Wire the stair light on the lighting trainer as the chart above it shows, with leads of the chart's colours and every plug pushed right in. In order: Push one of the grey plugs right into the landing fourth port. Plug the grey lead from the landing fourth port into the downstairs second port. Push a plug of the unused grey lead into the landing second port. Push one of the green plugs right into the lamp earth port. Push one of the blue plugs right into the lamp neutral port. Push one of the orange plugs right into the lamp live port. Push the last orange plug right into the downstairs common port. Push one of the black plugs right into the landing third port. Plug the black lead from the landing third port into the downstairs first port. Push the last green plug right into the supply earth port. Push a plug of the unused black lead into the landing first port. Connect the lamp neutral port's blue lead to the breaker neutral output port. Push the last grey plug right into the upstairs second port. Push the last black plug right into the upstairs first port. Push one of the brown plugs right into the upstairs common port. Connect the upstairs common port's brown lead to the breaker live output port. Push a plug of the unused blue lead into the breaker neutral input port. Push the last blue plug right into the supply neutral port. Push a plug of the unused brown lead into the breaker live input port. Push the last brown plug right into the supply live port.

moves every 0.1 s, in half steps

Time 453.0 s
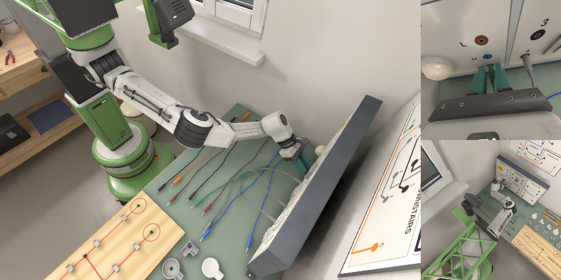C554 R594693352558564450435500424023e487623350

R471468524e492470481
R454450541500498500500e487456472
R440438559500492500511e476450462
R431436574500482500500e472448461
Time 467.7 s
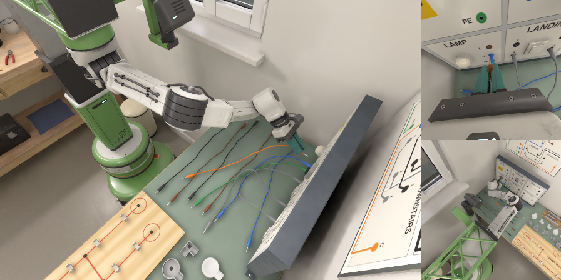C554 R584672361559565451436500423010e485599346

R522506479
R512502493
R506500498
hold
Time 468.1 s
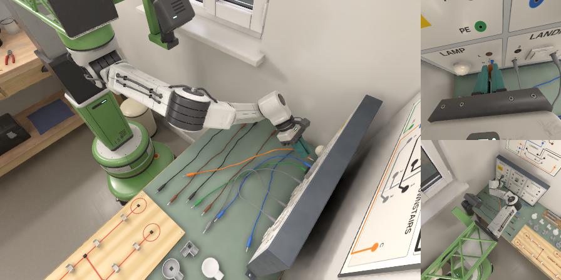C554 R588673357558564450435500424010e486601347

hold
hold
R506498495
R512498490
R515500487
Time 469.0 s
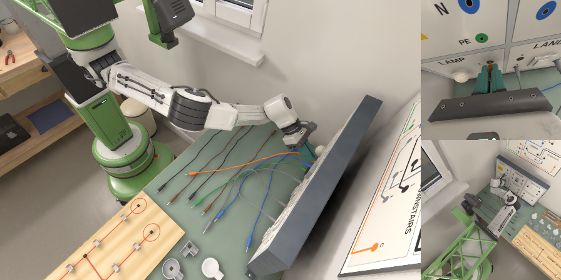C554 R592673353558564450435500424010e487602348

R523498481
R520498480
hold
R509498492
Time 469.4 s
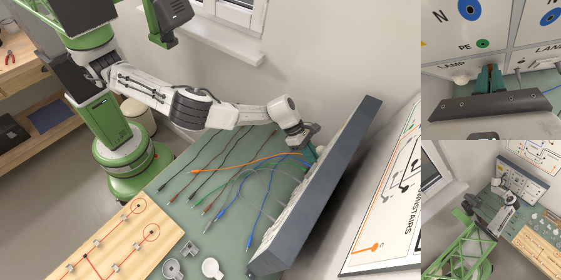C554 R594673352557566451435500424010e488603349

R503498497
R502498499
R500498500
hold
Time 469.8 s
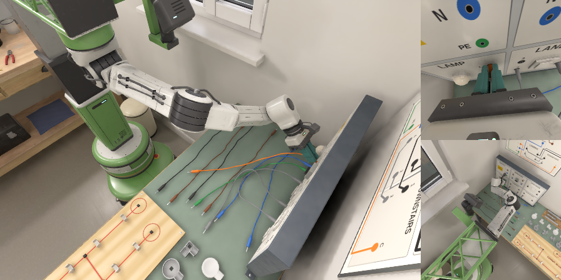C554 R594673352558565451435500424010e488603348

R500498500
hold
hold
R500498500500500500513
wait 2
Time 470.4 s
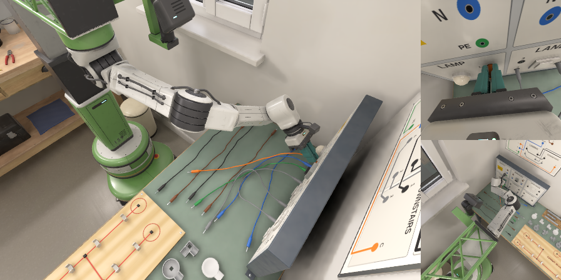C554 R594673352558565451435500424010e488603348

R498498501499500498500
hold
hold
R494494502e501490502
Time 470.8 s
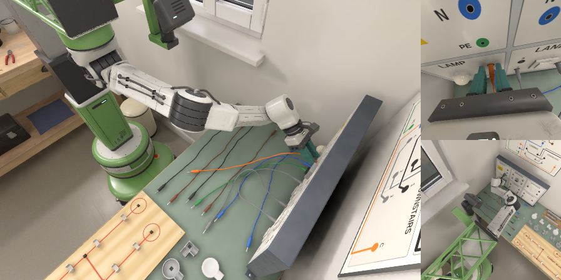C554 R594673352558564450435500424023e487603348

R488486510e496478498
R473472520
R452460530500502500500
R428454532500510500503
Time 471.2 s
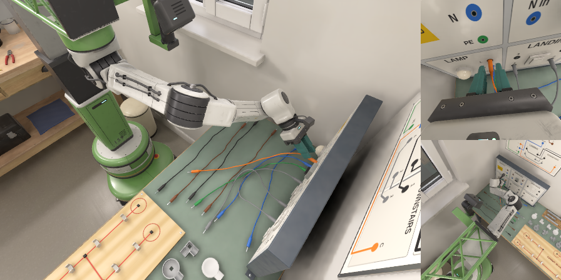C554 R588668356558564450435500424023e485597346

R405466527501522502500
R391478516501540502500e489468493
R385488506500556500500e504482507
R382496503500566500500e513496515
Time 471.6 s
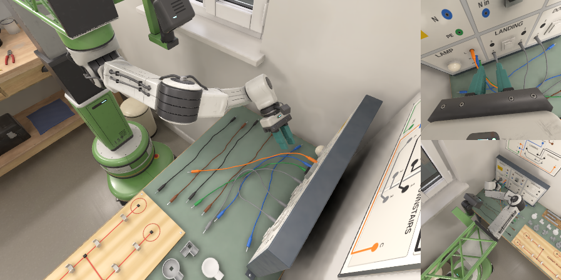C554 R566662360544564437417501444026e482590344

R381508501498572501500e514512514
R381514501500574503500e515504518
R382524503500572503500e519480531
R383532504498572501500e517480530
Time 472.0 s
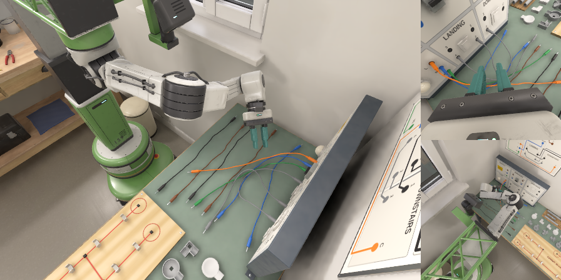C554 R542665360507565424400500491026e485589348

R386542505498574501500e515492524
R390552503501574502500e509506511
R393556504501574502500e502528493
R396562504500574500500e495544478
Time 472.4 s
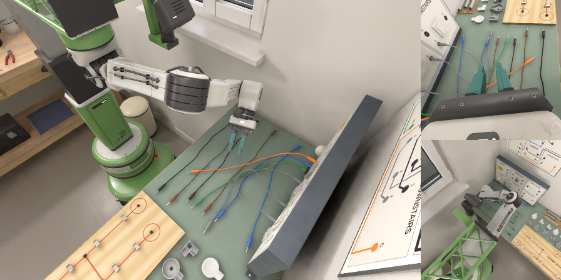C554 R519675360468564430409500542026e487590350

R400568506500574500500e487550469
R406568506501572502500e482550466
R412568504501570502500e470546458
R428562501500566500500
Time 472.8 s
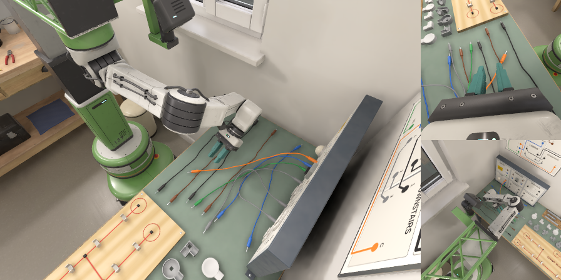C554 R498690361437564456443500582026e483600343

R445552500500556500500
R463540500500540500500
R477528498502522499500
R489516499
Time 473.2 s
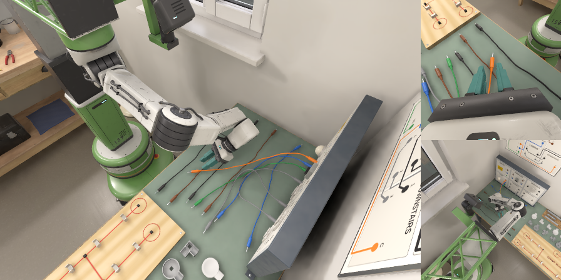C554 R490699361427564477470500595026e477607336

R496506498500502500500
hold
R500500500
hold
hold
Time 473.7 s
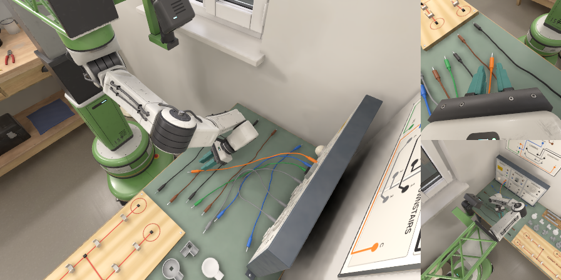C554 R489700361427564478471500596026e477608336

hold
R482510494500512500491
R464522488500524500500
R458530488500526500500e471514475
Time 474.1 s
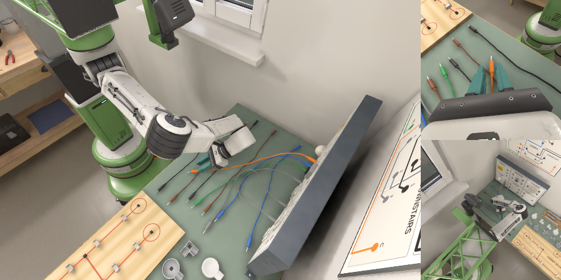C554 R484703359425564486482500598026e474610333

R465528493500520500500
R477524498
R490518501502504499500
R497510500
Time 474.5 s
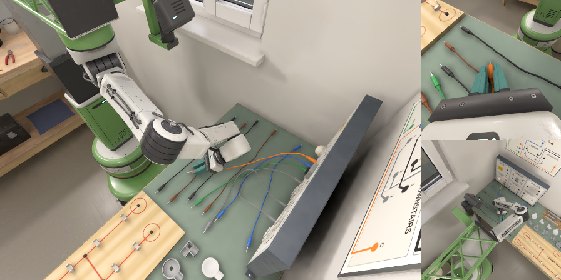C554 R481707359424564491489500599017e471612331

R499506498500500500483
hold
hold
hold
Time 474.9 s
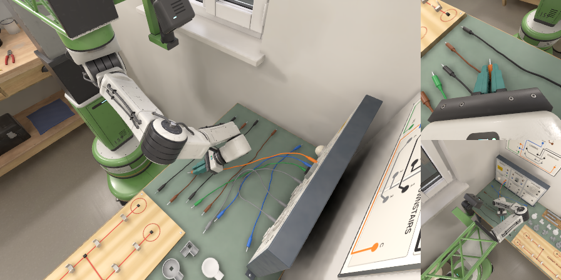C554 R481707358424564490488501599010e471612331

hold
hold
hold
hold
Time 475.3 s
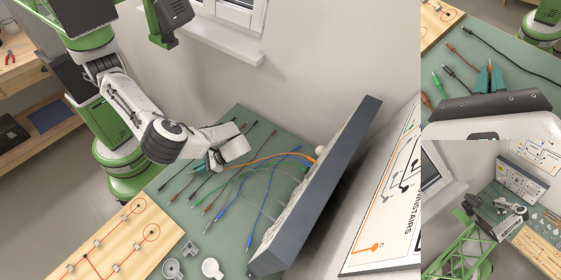C554 R481707358424564490488501599010e471612331

hold
hold
hold
hold
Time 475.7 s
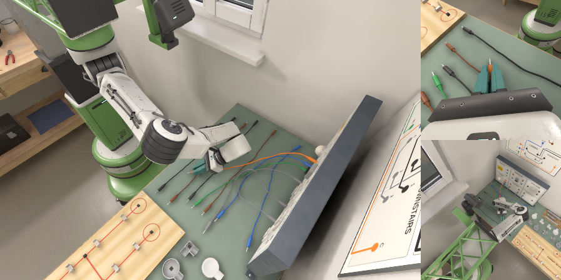C554 R481707358424564490488501599010e471612331

R500496506
R502482506504498499500
R509458498503486500500
R514438486500472500500
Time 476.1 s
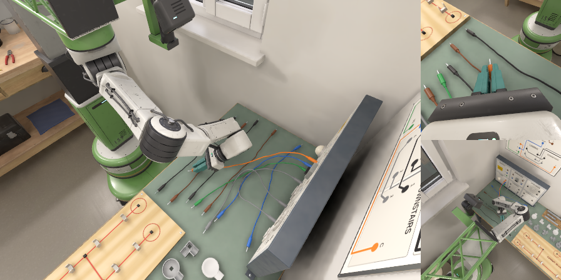C554 R482701358425564486482500598010e470609331

R517430470500454500500e512440511
R515432453500442500500e505432509
R515440437498436501500e494436502
R516450426498434501500e482444494
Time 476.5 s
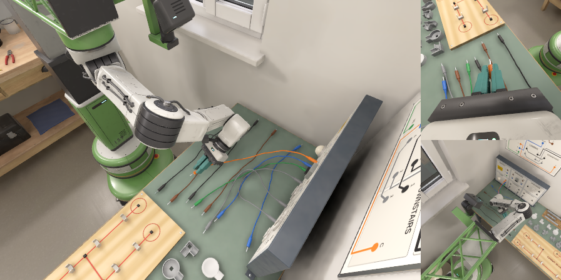C554 R485688347437564456443500582010e471596332

R521460419500434500500e478452492
R527470420500434500500e471456488
R534476419499434498500e468462487
R537482419499434498500e450476472
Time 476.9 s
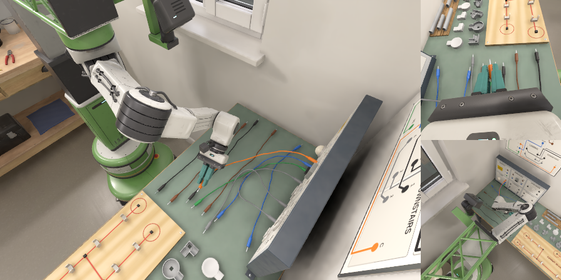C554 R492682330465564432411500546010e465586329

R541488421500434500500e439498462
R545490423500432500500e423518452
R549494425500432500500e404530445
R549496425500434497500e392538447
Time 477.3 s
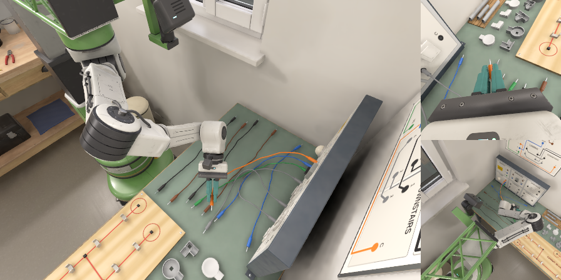C554 R501680314500565424400499499010e449588320

R552498425500434497500e388542454
R554496428500432497500e384546462
R556500430499432498500e385548469
R558502433500434497500e406532482
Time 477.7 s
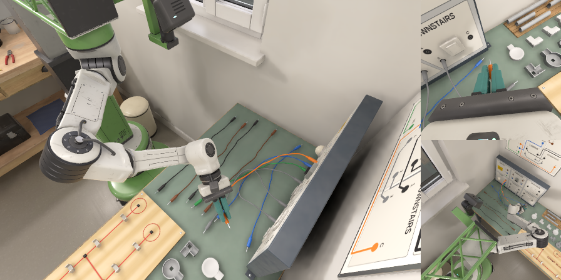C554 R513680299536564433412499452010e426597312

R561506438500438497500
R560508447502444499500
R550508457502462499500
R540506466502480499500
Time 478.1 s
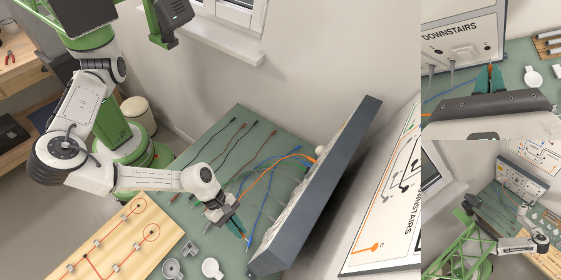C554 R524681289557564449433500426010e419599311

R528504477502492499500
R516502484
R506502492
R504500499
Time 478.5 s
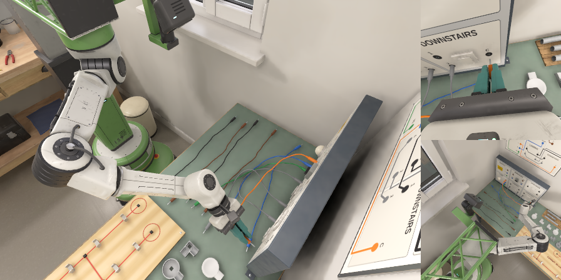C554 R527682286558564450435500424010e420601311

hold
hold
hold
R506500495
R514498488
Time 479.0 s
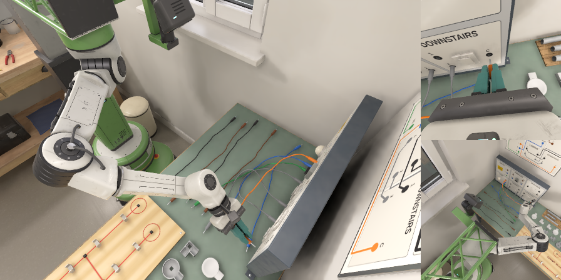C554 R528682285558564450435500424010e421601311

R517498486
R517498486
R517500486
R518500485
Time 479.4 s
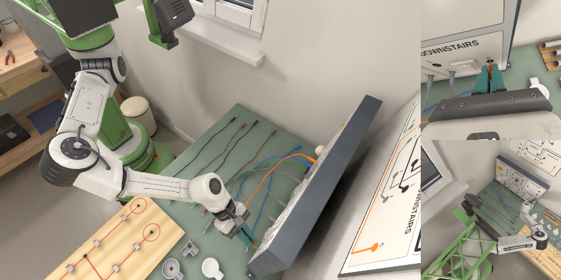C554 R531682283558565450434500424010e424601311

R523500481
R523498481e514514501
R523496481
R515498487
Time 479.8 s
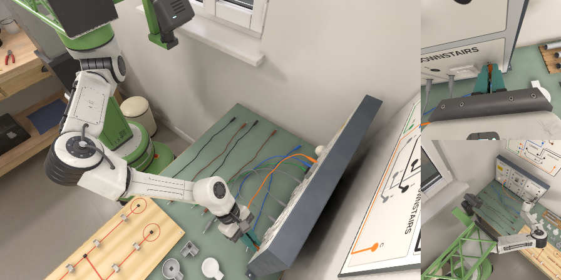C554 R533682281557566451435500424010e427601311

R509496492
R503496497e483524496
R502496499
R500496500
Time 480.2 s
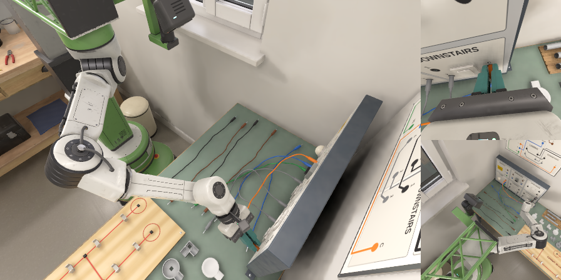C554 R533682281557565451435500424010e425603311

hold
R501496502
hold
hold
R500496500499498498513
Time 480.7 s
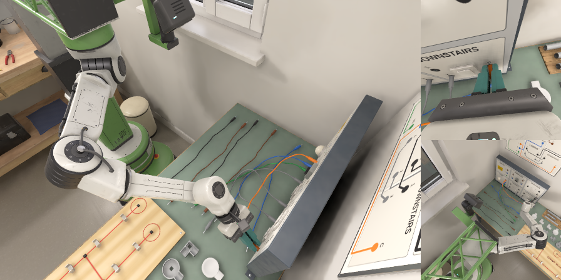C554 R533682281557565450435500424010e425604311

hold
R498496501499500498500
hold
hold
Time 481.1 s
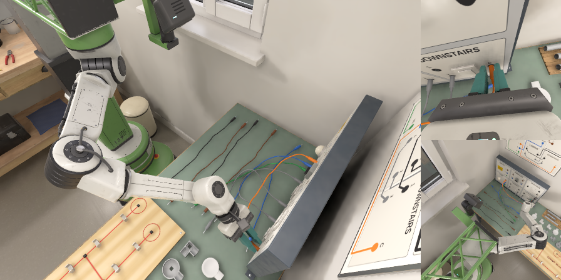C554 R533681281558565450435500424022e425603311

hold
R500502500
hold
R494494505
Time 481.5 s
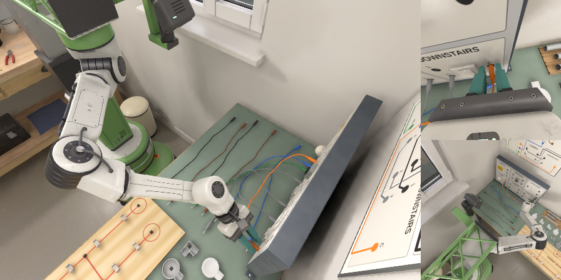C554 R533682281558564450435500424023e424604311

R485484513
R473470530
R460456558
R459452587500494500500
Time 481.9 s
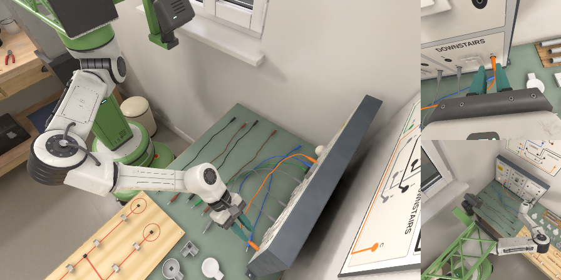C554 R527674290558564450435500424023e419598311

R469460615500486500500
R483474632500474500500
R490482640500462500500
R492488640500456500500
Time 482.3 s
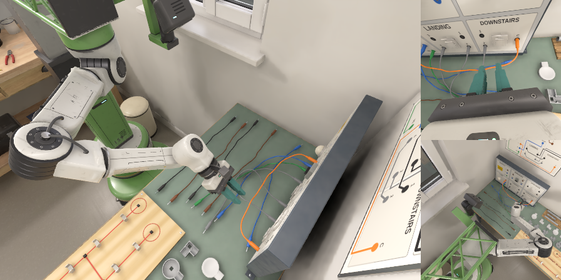C554 R523669318568564464453500412023e414593311

R495492640500454500500
R498498643500452500500
R496504644501452502500
R495512643501454502500
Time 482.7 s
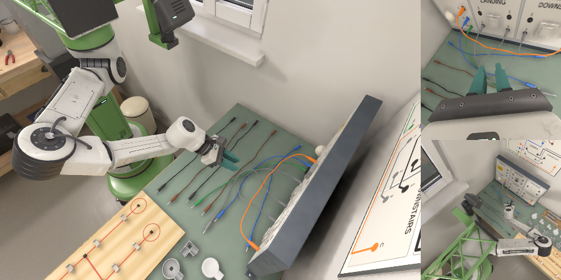C554 R522669347576564488485500401023e415593311

R495518640500454500500
R495524640500452500500
R494530639500452500500
R494536636503454500500
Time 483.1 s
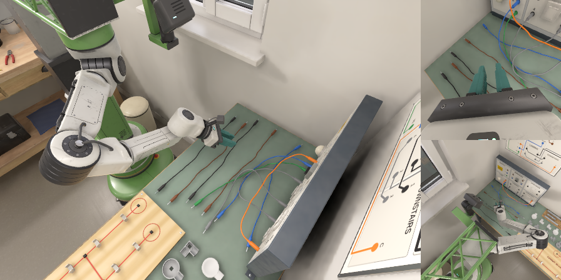C554 R521675377575564514519499402023e425599311

R494542633501454502500
R495546630500454500500
R495550630500454500500
R496554626501454502500
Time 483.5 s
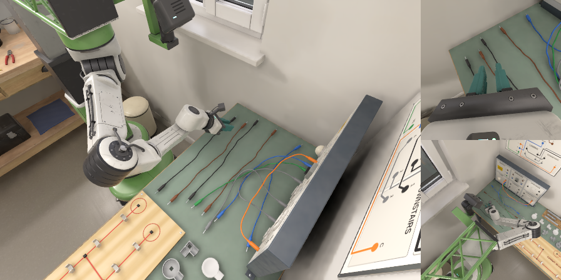C554 R520685405566564538550500414023e442610315

R498556619500454500500
R500556599500458500500
R505550577500464500500
R508540550501474502500
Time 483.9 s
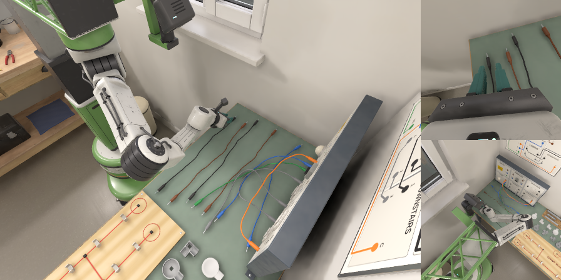C554 R520696424553564555573500431023e458619323

R506530526501486502500
R505516512500494500500
R503506503
R501502502
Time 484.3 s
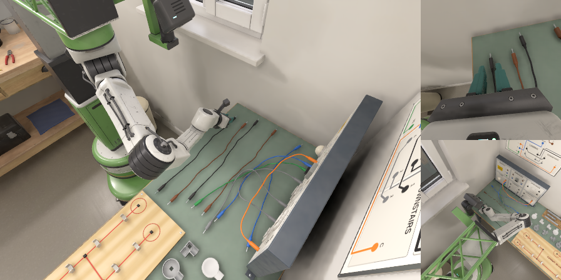C554 R521700427550564558576500435023e461623325

hold
hold
hold
R513510512500498500500
R525524526500496500500
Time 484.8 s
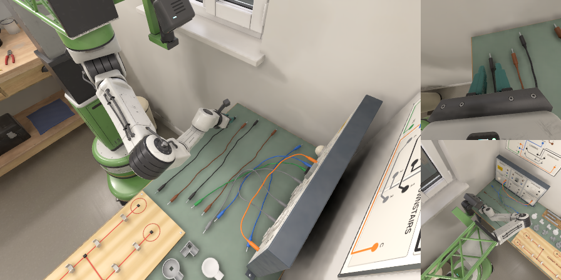C554 R522701428550564558576500435023e462624326

R527530532
R523528528500498500500
R514522517
R507518505
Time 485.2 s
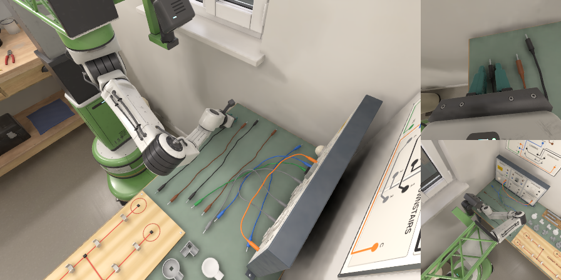C554 R527706433549564559577500436023e467629331

hold
hold
hold
R498502501500500500477
hold
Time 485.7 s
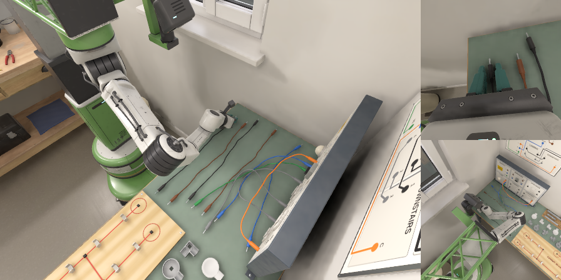C554 R527708433549564559577500436023e467630332

hold
hold
hold
hold
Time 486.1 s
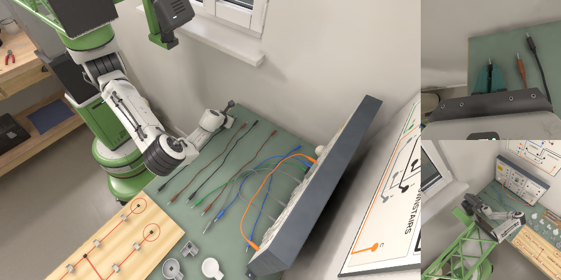C554 R527708433549564559577500436011e467630332

R500502500
hold
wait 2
R497486497
R498466491500502500500
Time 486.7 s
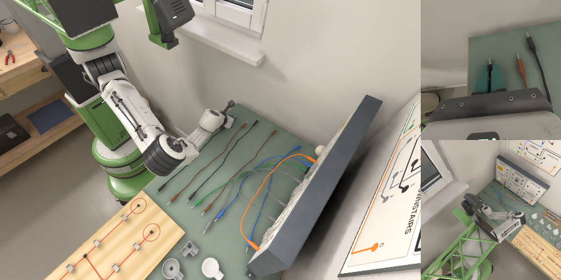C554 R527707433549564559577500436010e467630331

R504434471500514500500
R516414447500528500500e477432470
R532408420500546500500
R545414402500558500500
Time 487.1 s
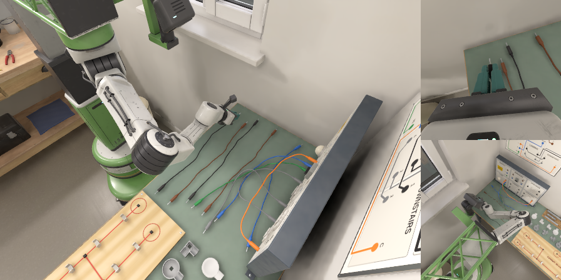C554 R530691423559564549563500423010e463616326

R555424391500564500500
R558434386499566498500
R561446380499568498500
R563456376499568498500
